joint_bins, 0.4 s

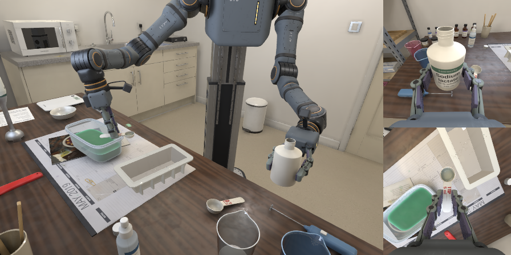R joints 20 45 73 54 -99 -110, 487 -469 145, 1 21 -98, 99 16 4, 20. L joints 23 -7 62 65 -39 99, 697 17 150, 72 -63 -28, -67 -74 -4, 62. Torso joints 793. Camera 1157 -243 501, -89 4 -45, 3 100 2

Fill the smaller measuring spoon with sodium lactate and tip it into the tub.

125 146 107 139 132 80 29 128 128 127 131 128 129 134 128
